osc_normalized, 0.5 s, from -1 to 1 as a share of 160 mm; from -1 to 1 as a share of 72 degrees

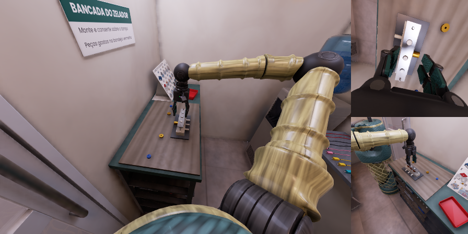R 577 -396 135, 0 1 -100, 71 71 1, 56. Head -34 38. Camera 121 -50 544, 65 -44 -62, -56 -83 0

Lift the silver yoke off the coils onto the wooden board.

[0.002, -0.074, -0.003, -0.002, -0.002, 0.018, 0.00, 0.000, 0.000]
